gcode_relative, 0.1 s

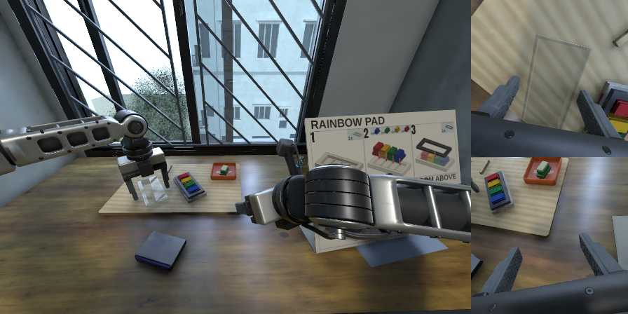R 410 48 101, 56 46 -69, 63 -78 0, 80. L 445 377 32, 0 0 -100, 78 -62 0, 80. Base. Camera 127 24 378, 84 23 -50, 26 -96 0

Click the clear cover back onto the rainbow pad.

G4 P0
